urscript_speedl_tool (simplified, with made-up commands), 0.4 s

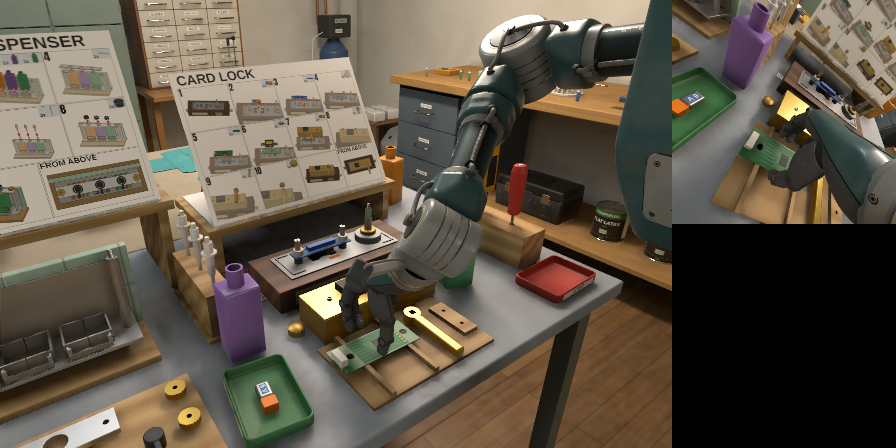R 40 441 544, -3 100 -3, -55 1 84, 51, tips 15 13 125, 24 80 126, 6 80 125, -10 40 66, -21 40 59. Camera 1288, -1 44 90, 100 1 0

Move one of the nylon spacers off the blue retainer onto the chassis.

speedl(in_tool([-0.001, 0.000, -0.004, 0.01, -0.01, 0.00]), a=5)
rq_move(121)
set_thumb([0.000, 0.004, -0.001])
set_index([0.000, 0.000, 0.000])
set_middle([-0.001, -0.003, -0.001])
set_ring([0.000, 0.000, 0.000])
set_little([0.000, 0.000, 0.000])
